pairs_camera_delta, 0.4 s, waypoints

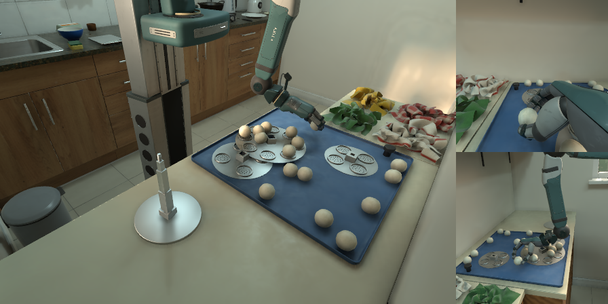R 310 -102 906, 66 50 57, 43 37 -82, 34, tips 15 22 125, 21 71 125, 4 72 125. Base. Camera 494, 3 -81 -59

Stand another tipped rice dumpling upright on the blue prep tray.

position x=+0 y=-2 z=+13 rotation rx=-3.4 ry=+6.7 rz=-10.4 grip=-14 thumb thumb_x=+1 thumb_y=+3 thumb_z=-1 index index_x=+0 index_y=-2 index_z=+0 middle middle_x=+0 middle_y=-1 middle_z=+0 | base forward=+0 left=+0 turn_left=-0.1
